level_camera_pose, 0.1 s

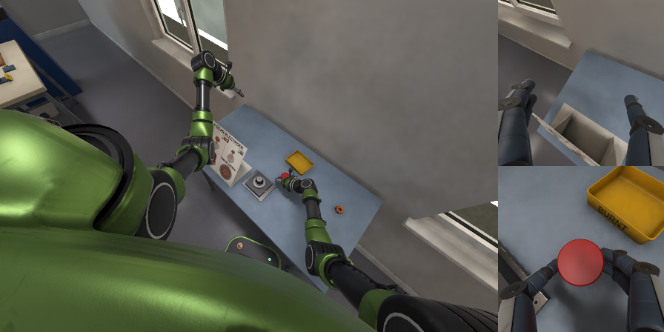R 224 943 436, 2 79 62, 100 -2 0, 54, tips 0 -37 145, 12 34 147, -12 35 146. L -106 568 772, 2 80 60, 92 22 -32, 126, tips 0 75 145, 12 -74 147, -12 -74 147. Camera 1829, 0 88 48, 100 0 0
R556736359502579562600498500054t500500500i500500500m500500500 L474642443502580560592522468126t500500500i500500500m500500500

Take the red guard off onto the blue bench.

R556735359502579562600498500064t500494500i500508500m500507500
